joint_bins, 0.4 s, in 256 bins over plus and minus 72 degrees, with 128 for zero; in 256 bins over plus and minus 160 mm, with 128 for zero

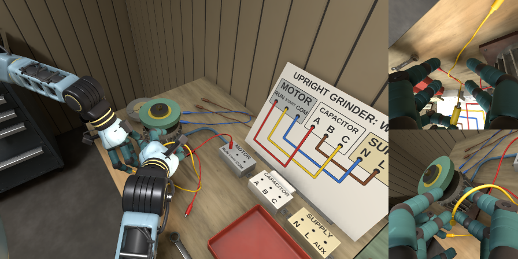R joints 1 16 -36 123 20 -48 127, 453 42 985, 62 66 -42, 35 -71 -61, 27, tips 19 -21 131, 19 22 131, -19 8 127, -19 -9 127. L joints 48 58 -73 127 61 -60 -65, 384 91 921, 18 -42 -89, 69 70 -19, 34, tips 19 25 131, 19 -25 131, -19 -25 131, -19 26 131. Torso joints 763. Base. Camera 247 -320 1453, 45 53 -72, 75 -66 -2

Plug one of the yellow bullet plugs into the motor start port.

146 117 115 113 91 119 119 61 128 128 128 128 128 128 128 128 128 128 128 128 125 129 135 130 131 112 187 80 128 128 128 128 128 128 128 128 128 128 128 128 128 128 128 128
